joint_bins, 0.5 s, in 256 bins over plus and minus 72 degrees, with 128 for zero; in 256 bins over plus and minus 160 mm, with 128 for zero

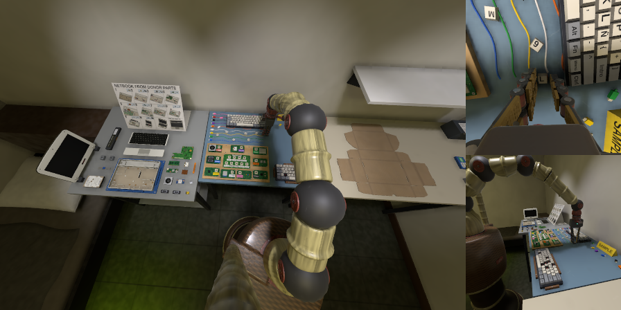R joints -25 47 27 58 0 48 -83, 694 310 25, 0 0 -100, 95 30 0, 23. Torso joints 249. Base. Camera 36 225 919, 40 20 -90, 46 -89 0

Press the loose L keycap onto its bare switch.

128 126 128 129 128 129 129 21 128 128 128 128
